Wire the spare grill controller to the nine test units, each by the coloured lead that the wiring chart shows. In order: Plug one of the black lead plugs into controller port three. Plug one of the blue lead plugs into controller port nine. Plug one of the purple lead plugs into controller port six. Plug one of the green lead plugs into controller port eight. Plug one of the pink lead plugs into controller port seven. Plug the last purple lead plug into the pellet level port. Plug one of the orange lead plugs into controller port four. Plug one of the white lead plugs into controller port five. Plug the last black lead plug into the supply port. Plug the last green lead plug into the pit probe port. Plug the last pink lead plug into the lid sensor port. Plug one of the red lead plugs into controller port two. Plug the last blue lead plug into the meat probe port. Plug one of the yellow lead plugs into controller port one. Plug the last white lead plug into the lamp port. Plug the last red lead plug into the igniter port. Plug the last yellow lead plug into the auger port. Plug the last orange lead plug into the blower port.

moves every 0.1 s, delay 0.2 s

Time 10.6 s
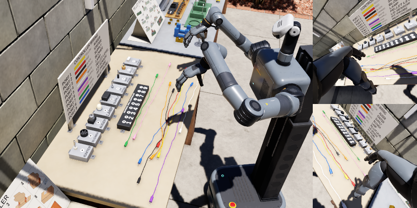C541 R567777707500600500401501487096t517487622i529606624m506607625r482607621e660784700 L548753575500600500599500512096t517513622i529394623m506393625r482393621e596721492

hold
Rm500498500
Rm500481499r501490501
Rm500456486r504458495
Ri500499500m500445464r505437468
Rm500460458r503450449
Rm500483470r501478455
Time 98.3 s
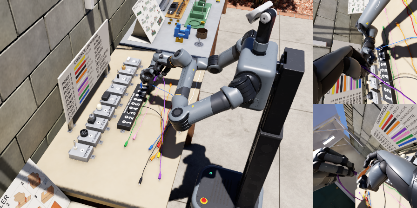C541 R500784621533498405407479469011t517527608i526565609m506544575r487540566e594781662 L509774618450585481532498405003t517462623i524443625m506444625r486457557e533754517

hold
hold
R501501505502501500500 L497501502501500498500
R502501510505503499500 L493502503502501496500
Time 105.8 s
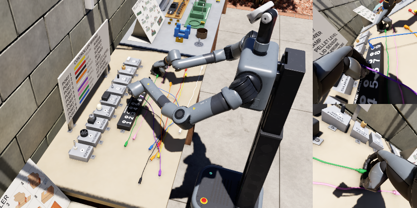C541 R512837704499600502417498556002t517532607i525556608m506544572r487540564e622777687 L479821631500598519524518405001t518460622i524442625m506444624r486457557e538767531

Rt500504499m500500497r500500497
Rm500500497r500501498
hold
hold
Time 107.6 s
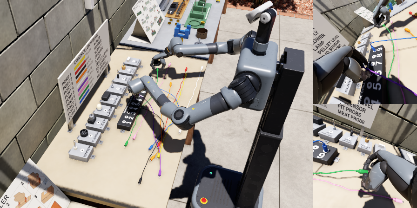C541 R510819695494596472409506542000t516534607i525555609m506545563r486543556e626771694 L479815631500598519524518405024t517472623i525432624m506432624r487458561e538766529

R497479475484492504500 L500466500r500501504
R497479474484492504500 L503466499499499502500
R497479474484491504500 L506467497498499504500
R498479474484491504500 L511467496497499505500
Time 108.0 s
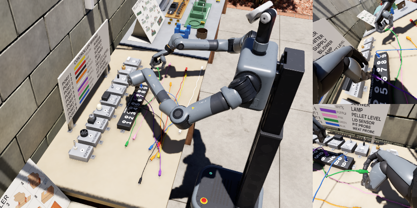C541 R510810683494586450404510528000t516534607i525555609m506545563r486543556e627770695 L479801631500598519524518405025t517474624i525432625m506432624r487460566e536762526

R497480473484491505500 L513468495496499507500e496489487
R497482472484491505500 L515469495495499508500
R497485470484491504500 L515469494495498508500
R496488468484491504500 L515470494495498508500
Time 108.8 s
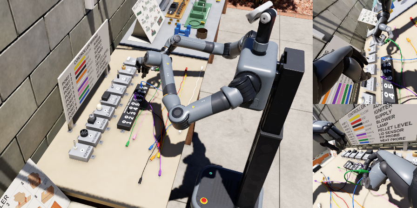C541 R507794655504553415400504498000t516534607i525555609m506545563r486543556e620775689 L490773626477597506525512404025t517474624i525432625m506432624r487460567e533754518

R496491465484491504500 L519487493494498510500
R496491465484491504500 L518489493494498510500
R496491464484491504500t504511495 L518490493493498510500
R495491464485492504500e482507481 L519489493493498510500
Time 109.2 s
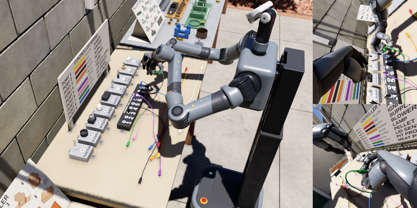C541 R506789639514532406401496484000t516534607i525555609m506545563r486543556e614780681 L497766623463593497527507404025t517474624i525432625m506432624r487460567e532751516

R495491464485492504500 L519490493494498510500
R496490465485492504500 L518491494494498510500
R497492468486492504500 L516491494494498509500
R497494476490494503500 L512493495496499507500
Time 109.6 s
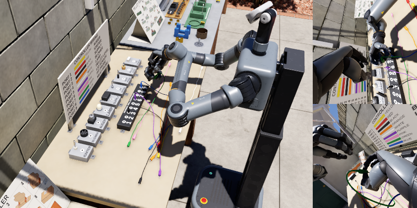C541 R505785625523513404404487475000t516534607i525555609m506545563r486543556e606784672 L504762620451586488529503404025t517474624i525432625m506432624r487460567e531748517

R498496484493497502500 L508495497497499505500
R499497493
R500499499
L501500501
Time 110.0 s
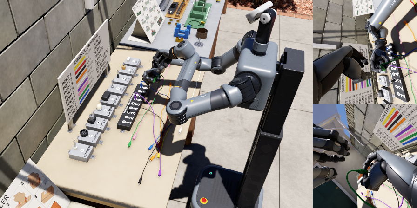C541 R504782614532498405407479469000t516534607i525555609m506545563r486543556e600785664 L508758618442579482531500405025t517474624i525432625m506432624r487460567e530746518

hold
R500500499500499500500
L500501499
R500500500 L499506500
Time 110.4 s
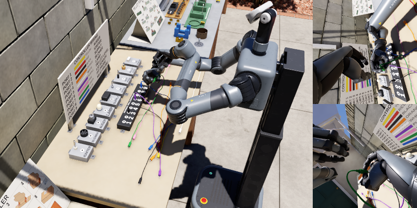C541 R504782614532498405407478469000t516534607i525555609m506545563r486543556e600785664 L509758618442579481531500405025t517474624i525432625m506432624r487460567e529746519

L499513500
L498521500499500500500
L497526500e503506496
L497526500499500499500
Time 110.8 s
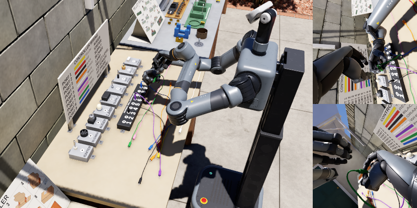C541 R504782614533498406408478469000t516534607i525555609m506545563r486543556e600785663 L509762618442579481531500405025t517474624i525432625m506432624r487460567e530747518

L498523500
L501518500
L502513500
L502509501
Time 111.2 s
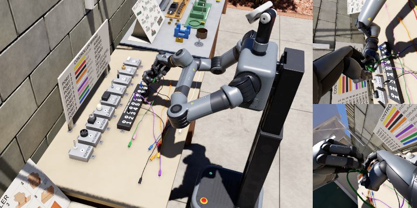C541 R504782613533498406408478469000t516534607i525555609m506545563r486543556e600785664 L508773618443579480531498405025t517474624i525432625m506432624r487460567e531750517

L502506501
hold
hold
Rt505511495
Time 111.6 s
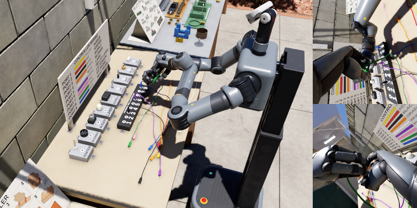C541 R504782614533498406408478469000t516534607i525555609m506545563r486543556e600785664 L508777618442579480531498405025t517474624i525432625m506432624r487460567e532752516

hold
Lt500497500i500504500m500502500
Lt500494500i499506500m500505500
Li499507500
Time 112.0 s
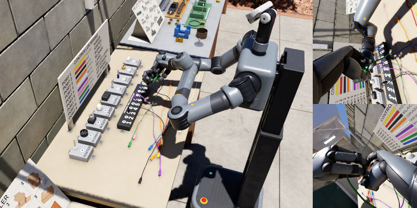C541 R504782614533498406408478469000t517534607i525555609m506545563r486543556e600785664 L508776618442579480531498405025t517474624i525433625m506432624r487460567e532752516

Lt499495500i499507500m500505500
Lt499495499i499507499m500505500
Lt500495500i500502499m500505500
Lt500500499m500505500
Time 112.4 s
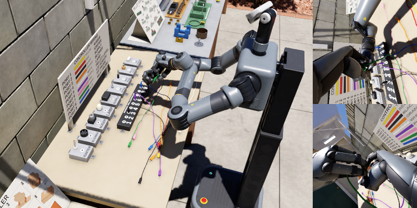C541 R504782613533498406408478469000t517533607i525555609m506545563r486543556e600785664 L508776618442579480531498405012t517468624i525440625m506438624r487460567e532752516

Lt500501500m500505500
Lm500505500
L499500499t501495499i500503499m500501499
Lt501487496i500506498m500502497r500500498
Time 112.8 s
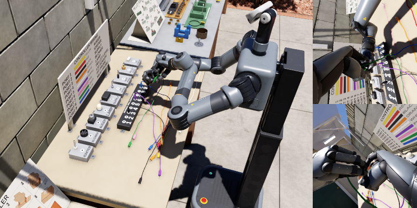C541 R504782613533498406408478469000t518533607i525555609m506545563r486543556e600785664 L508776618442579480531498405009t517468624i525440625m506444625r487460567e532752516

Lt502481494i499509497m500505496r500500497
Lt501482494m500508496
Lr500500497
Lt501488496i499507498m500507497r500500497
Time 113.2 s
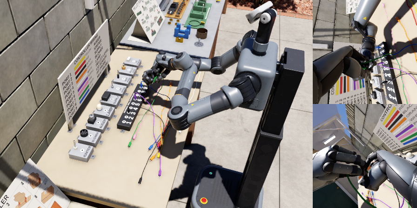C541 R504782614533498406408478469000t518533607i525555609m506545563r486543556e600785664 L508776618442579480531498405004t517463623i524442624m506443624r487460564e532752516

Lt500491497i500505498m500506497r500500497
Lr500500497
hold
Lr500499497
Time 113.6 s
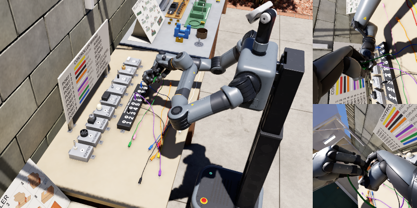C541 R504782614533498406408478469000t518533607i525555609m506545563r486543556e600785663 L508776618442579480531498405004t517464623i524442624m506443624r487460561e532752516

hold
hold
Lr500499499
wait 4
R499500500t502506498i500495498
R498501500t500501500i500499500
R498501501501499501500t500499500i500501500
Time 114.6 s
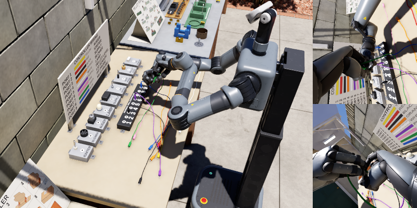C541 R504782614533498406408478469000t518533607i525555609m506545563r486543556e600785663 L508776618442579480531498405004t517464623i524442624m506443624r487458557e532752516

R499501501t500499499i500502499 L501499501
R497503501500500500500t500498499i500502499 L503497501
R495506503t500498499i500503500 L504495501
R492506511t501495500i501507500m500499504r500499504 L504495501t500489496m500507497r500499499
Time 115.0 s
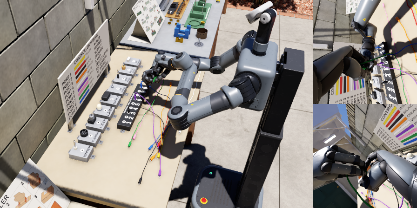C541 R503782614534499406408478468004t517531608i525557609m506545563r486543556e598784663 L508776618442579480531498405004t517464623i524443624m506443624r487458557e532752516

R490505520t500497500m500500506r500498506 L503496501t499490497i500503499
R490503522t500499500i500504500m500500506r500498507
R492502519m500500506r500499505
R496501511m500500505r500500504
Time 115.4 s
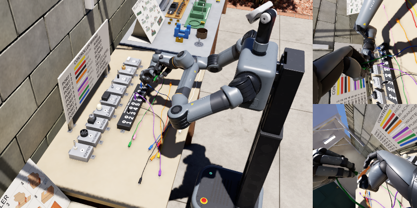C541 R499785620533498406408478468011t517527607i526564608m506544568r487541561e594781663 L510774618442579480531498405004t517463623i524443623m506443624r486457556e532752517

Rm500499504
Rr500500502
Rm500500501
R501500501
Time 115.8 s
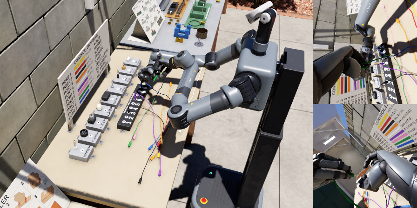C541 R498785624533498406408478468010t517528607i526564608m506544574r487540566e591778664 L510774618442579480531498405004t517463623i524443623m506443624r486457556e532752517

R502501507502502499500 L497500503501500498500
R505502514505503499500 L494501507502500496500
R510503525509505498500 L490503514503501494500
R513503535512507496500e528501527 L486504519504501491500
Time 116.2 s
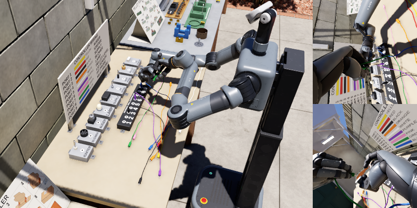C541 R498785626532500405407479469010t517528607i526564608m506544575r487540567e592779665 L509775619444581480531498405004t517463623i524443623m506443624r486457556e532752517

R515503541514509495500 L483505522505502489500
R516504543515509496500 L482506522506502488500t500489496i500504499m500508496
R516504543515509496500 L482506522506502488500t500487495i500505499m500509496
R515503542516509495500 L481506522506502489500t501485494
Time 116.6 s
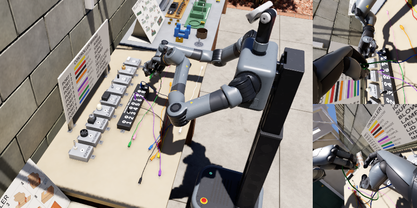C541 R503787641521517404403489477010t517528607i526564608m506544575r487540567e602779676 L503777628456589487529500404004t517463623i524444623m506443624r486457556e531752522

R515503542516509495500 L481508522506502489500i500505498m500510495
R515503542515508496500 L481511522506502488500
R515504542515508496500 L481515522506502488500t500486495
R515504542515509496500 L481517522506502489500
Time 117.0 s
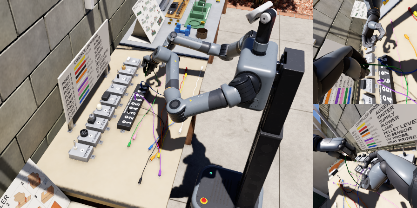C541 R509790661510538408401500489010t517528607i526564608m506544575r487540567e615776686 L495781638472596495527503404003t517463622i524444624m506443624r486457556e531753529

R515504541515509495500 L482519521506502489500
R515503541515509495500e522482516 L484521519505501490500
R515504541515509496500 L488524514504501493500
R515504541516509496500 L492526509503501496500
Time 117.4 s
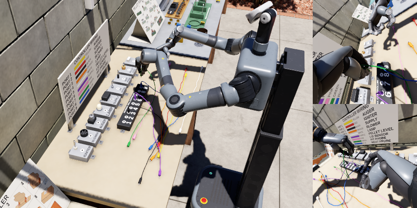C541 R515792680501558419400507503010t517528607i526564608m506544575r487540567e625771694 L488789647490599504525507403003t517463623i524444623m506443624r486457556e531753538

R515504540516509495500 L496530504
R515505540515509495500 L499531500t500488496i500503499m500509496
R514509539515509496500 L500530499500500500500t500490497m500508497
R513513537516509496500 L500527499t500491497i500502499
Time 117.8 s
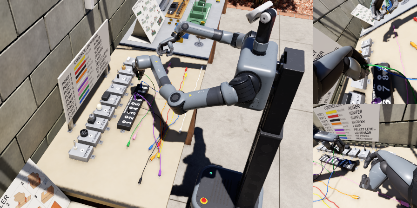C541 R521795699495576435402510519010t517528607i526564608m506544575r487540567e633763699 L485801651495600507524508403003t516463623i524444623m506443624r486457556e533756545

R513517535516509495500 L501523500i500502500
R513519534515509495500 L500519500
R512521534515509495500 L500514500
R512521534516509496500 L500508500
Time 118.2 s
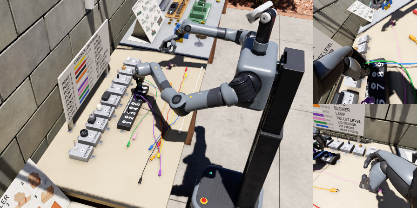C541 R527801716493589455407510535010t517528607i526564608m506544575r487540567e639759702 L485812651496600507524508403004t516464623i524444624m506443624r486457556e536760546

R512521534516509496500
R512522532515509495500
R509524527514508496500
R506527520514507497500
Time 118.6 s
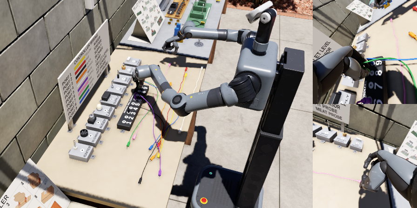C541 R532810732494597478413506548010t517528607i526564608m506544575r487540567e642758702 L485815651496600507524508403003t516464623i524444624m506443624r486457556e537761547

R504531510512507497500
R501531502509506497500
R500525499506504498500
R500516499504502499500
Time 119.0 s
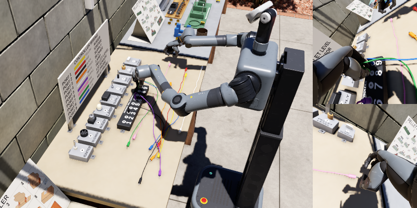C541 R535823740498600497418500558010t517528607i526564608m506544575r487540567e642762700 L485815651495600507524508403003t516464623i524444624m506443624r486457556e537761547

R500508500
R500503499501500500500
hold
hold
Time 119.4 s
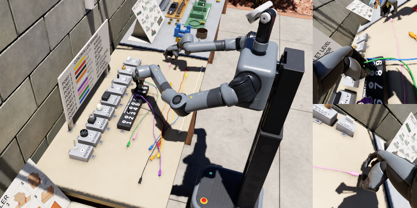C541 R534829740499600502420498560010t517528607i526564608m506544575r487540567e640767697 L485815651495600507524508403003t516464623i524444624m506443624r486457556e537761547

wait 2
R499504497 L500502500501500500500
R499508495 L500503500
R498512493 L500504499501500500500
R498514493 L500504499
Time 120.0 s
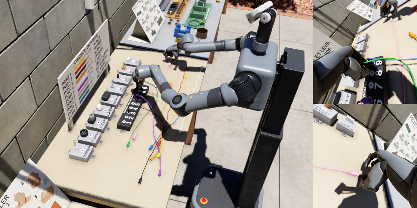C541 R534829739499600502420498560010t517528607i526564608m506544575r487540567e640768697 L485815651495600508524509403003t516464623i524444624m506443624r486457556e537761547

R498513495 L500504500
R499510499500500499500 L501503500
R500508500 L501503500
R501505500 L500504500
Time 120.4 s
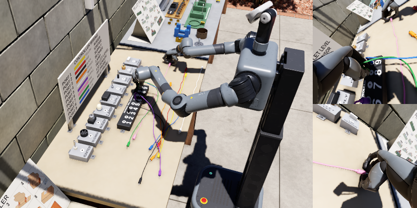C541 R534835737499600502420498560010t517528607i526564608m506544575r487540567e639770695 L485817651495600509524510403003t516464623i524444624m506443624r486457556e537762547

R501502500 L500504500
Rt500500501 L500503500
R500502500
L500502500t501489497i500503499m500509495
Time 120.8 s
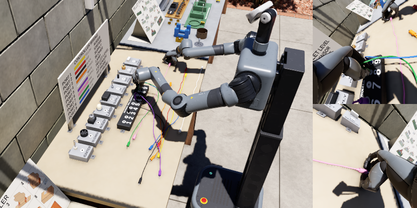C541 R534837737500600502420499560010t517528607i526564608m506544575r487540567e638771694 L485818651495599509524510403003t516463623i524444624m506443624r486457556e538763548

Ri500500501 Lt501487496i500504498m500510494
Lt501486495i500505498m500511494
Lm500510495
Rt500499501 Lt501482493i500506498m500511494
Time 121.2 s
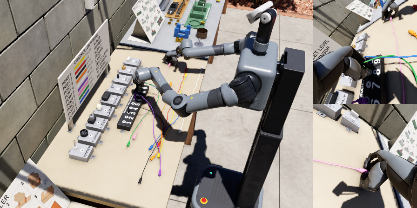C541 R534837737500600502420499560009t517528607i526564609m506544575r487540567e638771694 L485819651495599509524510403003t517464623i524444624m506444624r486457556e538763548

Ri500501500 L499504500t501478491i499508497m500513493
L499508499m500514493
Rt500499502 L500511499
L500513499t502478491
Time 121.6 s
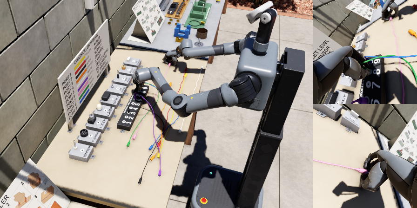C541 R534837737500600502420499560009t517528607i526564609m506544575r487540567e638771694 L485819651495599509524510403002t517463623i524445624m506444624r486457556e538763548

L499514498
L499514498
Rt499497501
Lt503477490i499510496m500512495
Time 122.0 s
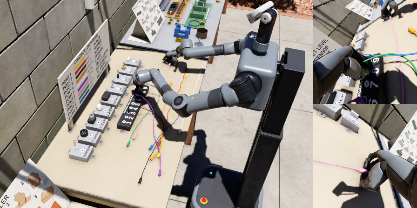C541 R534837736500600502420498560009t518529608i526565609m506544575r487540567e638771694 L485821651495599510524511403002t517462622i524445624m506444624r486457556e538764548

hold
hold
Rt500500501i500497500
Rt500504500i499495500
hold
